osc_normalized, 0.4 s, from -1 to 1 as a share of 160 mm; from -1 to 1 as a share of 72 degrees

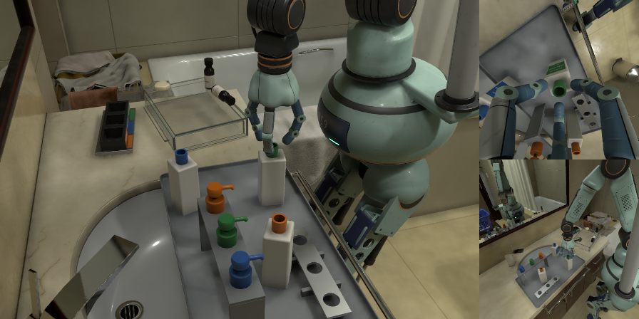R 294 160 933, 0 0 -100, -45 89 0, 41, tips 0 -29 147, 25 14 147, -25 14 147. Base. Camera 604 863 1413, -27 -78 -57, -94 33 -1

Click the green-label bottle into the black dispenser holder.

[0.006, 0.003, -0.082, 0.000, 0.000, 0.000, 0.76, 0.000, 0.067, -0.012, -0.074, -0.048, -0.023, 0.074, -0.048, -0.023, 0.000, 0.000, 0.000]
